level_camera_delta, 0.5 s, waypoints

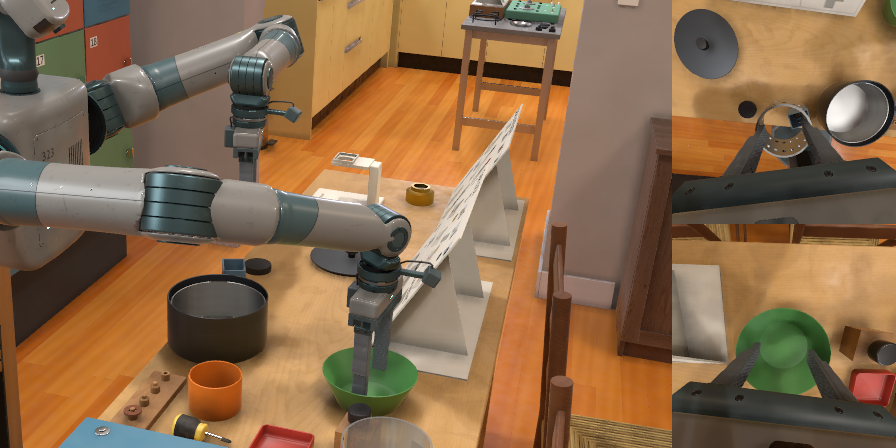R 105 799 1322, 0 100 0, -37 0 -93, 86. L -134 655 1691, 0 100 0, -1 0 -100, 65. Base. Camera 846, 2 37 93, 100 -6 0

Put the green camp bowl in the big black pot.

R500505499500498500526 L500500500500500500504 B500500500
